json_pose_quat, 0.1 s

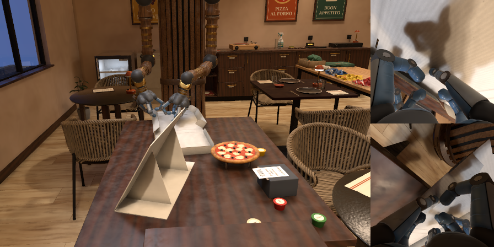R 470 -130 27, -7 29 -95, -24 92 30, 4, tips 0 10 172, 34 0 132, 0 34 132, -35 -1 132. L 522 10 20, 10 -33 -94, -25 90 -35, 16, tips 0 1 179, 34 0 132, 0 -34 132, -34 0 132. Base. Camera 2278 302 624, -94 -11 -33, -11 99 -2
{"right": {"position": [0.470, -0.130, 0.027], "rotation": [0.017, 0.124, -0.981, -0.150], "gripper": 0.004, "thumb": [0.000, 0.010, 0.172], "index": [0.034, 0.000, 0.132], "middle": [0.000, 0.034, 0.132], "ring": [-0.035, -0.001, 0.132]}, "left": {"position": [0.522, 0.010, 0.020], "rotation": [0.029, -0.132, 0.975, -0.174], "gripper": 0.016, "thumb": [0.000, 0.001, 0.179], "index": [0.034, 0.000, 0.132], "middle": [0.000, -0.034, 0.132], "ring": [-0.034, 0.000, 0.132]}, "base": [0.000, 0.000, 0.000]}

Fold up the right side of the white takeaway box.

{"right": {"position": [0.465, -0.120, 0.028], "rotation": [0.018, 0.129, -0.980, -0.150], "gripper": 0.000, "thumb": [0.000, 0.015, 0.169], "ring": [-0.034, 0.000, 0.133]}, "left": {"position": [0.517, 0.007, 0.007], "rotation": [0.022, -0.130, 0.976, -0.171], "gripper": 0.039, "thumb": [0.000, 0.025, 0.188]}, "base": [0.000, 0.000, 0.001]}
